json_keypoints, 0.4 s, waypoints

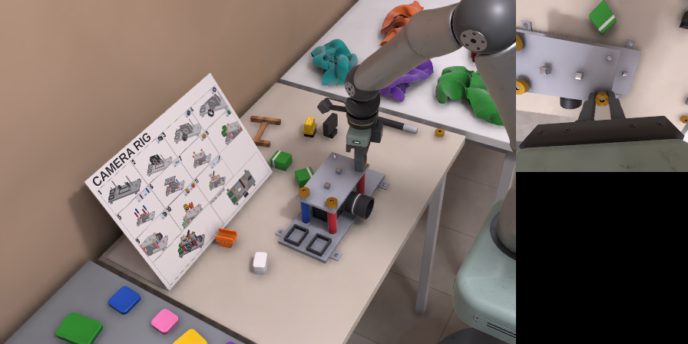R 436 -5 110, 1 1 -100, 25 -97 0, 23. Base. Camera -24 941 1063, 47 -57 -68, -83 -55 -10
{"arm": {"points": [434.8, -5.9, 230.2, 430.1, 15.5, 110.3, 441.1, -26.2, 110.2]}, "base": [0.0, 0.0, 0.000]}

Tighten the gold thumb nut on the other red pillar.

{"arm": {"points": [435.0, -5.7, 230.2, 438.3, 20.7, 110.2, 432.7, -32.1, 110.2]}}
